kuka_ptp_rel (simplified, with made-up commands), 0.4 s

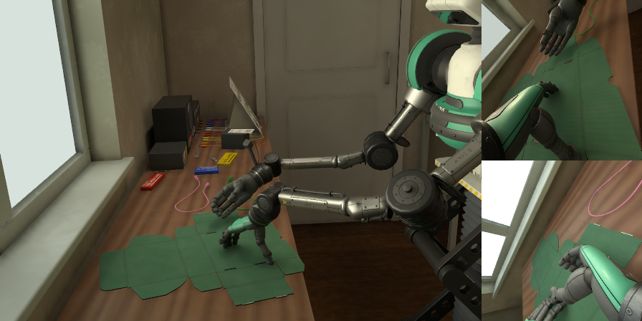R joints 27 13 4 62 73 -48 39, 647 -206 848, 34 93 -10, 79 -34 -51, 46, tips 15 16 125, 21 78 125, 4 78 125, -12 78 122, -28 80 109. L joints 51 10 -59 59 51 -47 -12, 573 -41 766, 0 -1 -100, -65 76 -1, 96, tips 16 24 115, 21 -119 116, 4 -122 116, -13 -119 114, -29 -116 94. Torso joints 287. Base. Camera 571 1082 1371, 1 -96 -30, -100 0 -5

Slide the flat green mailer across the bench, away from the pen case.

R: PTP_REL {A1 1.73, A2 -0.75, A3 -0.08, A4 -3.35, A5 0.55, A6 0.63, A7 -2.09}
R: GRIP(46.6)
L: PTP_REL {A1 -3.82, A2 9.23, A3 1.20, A4 10.44, A5 4.70, A6 -1.90, A7 -5.19}
L: SET_thumb({thumb_x 0.0, thumb_y -10.5, thumb_z 4.9})
L: SET_index({index_x 0.1, index_y 5.1, index_z 2.3})
L: SET_middle({middle_x 0.5, middle_y 2.7, middle_z 0.5})
